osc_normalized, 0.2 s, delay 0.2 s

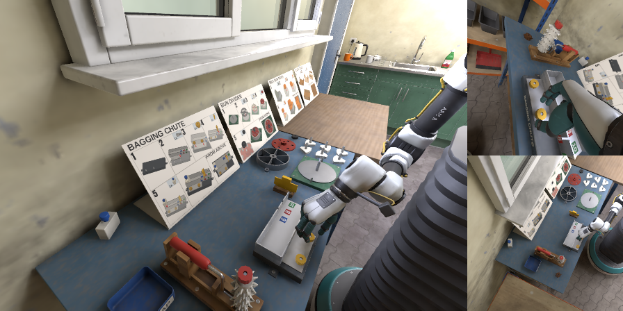R 354 -324 68, 0 0 -100, 90 -44 0, 37, tips 14 19 124, 24 71 126, 7 72 125, -10 40 63, -21 39 59. Base. Camera 798 -216 586, -59 -59 -55, -73 69 4

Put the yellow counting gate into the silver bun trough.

[-0.018, -0.014, 0.000, 0.000, 0.000, 0.000, 0.26, 0.000, 0.000, 0.000, 0.000, 0.000, 0.000, 0.000, 0.000, 0.000, 0.000, 0.000, 0.008, 0.000, 0.000, 0.000, 0.001, 0.001, 0.001]
